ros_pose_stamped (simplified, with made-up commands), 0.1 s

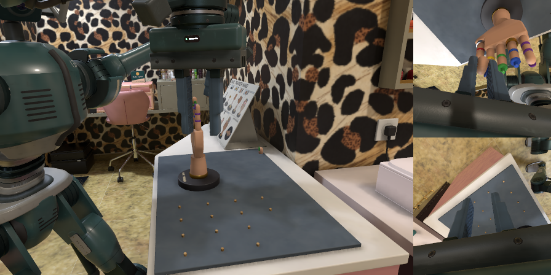R 521 -178 300, 0 0 -100, -100 0 0, 27. L 411 272 287, -25 7 -97, -28 -96 0, 15. Base. Camera 626 -512 386, -27 92 -29, 96 27 -3
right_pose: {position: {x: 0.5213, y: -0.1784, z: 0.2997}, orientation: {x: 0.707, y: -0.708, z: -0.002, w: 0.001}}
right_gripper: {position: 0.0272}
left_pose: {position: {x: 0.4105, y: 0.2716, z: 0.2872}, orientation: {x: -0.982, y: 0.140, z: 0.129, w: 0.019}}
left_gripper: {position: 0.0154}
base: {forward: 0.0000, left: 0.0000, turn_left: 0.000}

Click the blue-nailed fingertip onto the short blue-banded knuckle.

right_pose: {position: {x: 0.5211, y: -0.1785, z: 0.2998}, orientation: {x: 0.707, y: -0.708, z: -0.002, w: 0.001}}
left_pose: {position: {x: 0.3995, y: 0.2481, z: 0.3042}, orientation: {x: -0.952, y: 0.275, z: 0.125, w: 0.037}}
left_gripper: {position: 0.0000}
